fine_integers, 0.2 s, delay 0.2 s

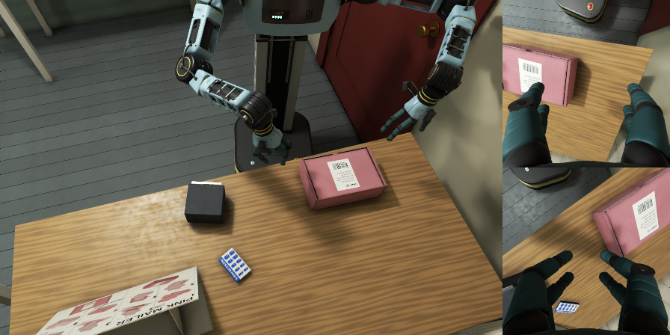R 543 -70 185, 10 29 -95, 31 90 31, 38, tips 18 -27 131, 19 27 131, -19 28 131, -19 -27 132. L 463 345 205, 5 -15 -99, -36 92 -16, 112, tips 19 66 131, 19 -66 131, -19 -66 131, -19 66 131. Base. Camera 1132 -169 1140, -50 2 -87, 3 100 0
54326,-6987,18510,5001,30122,4787,3767,1844,-2659,13146,1857,2728,13126,-1857,2757,13116,-1857,-2730,13162,46289,34526,20508,-5741,30528,-2470,11170,1857,6584,13128,1857,-6646,13111,-1857,-6573,13148,-1857,6605,13105,0,0,0

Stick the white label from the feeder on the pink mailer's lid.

done
